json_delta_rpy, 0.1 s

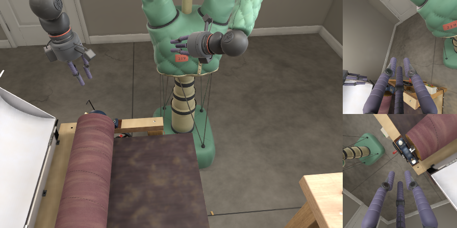R 557 -418 1140, 1 14 -99, 99 -11 0, 27. L 438 -105 1166, -66 -63 -41, -53 77 -35, 20. Camera 1242 -188 1674, -68 6 -73, 9 100 0

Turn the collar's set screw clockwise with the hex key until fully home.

{"done": true}
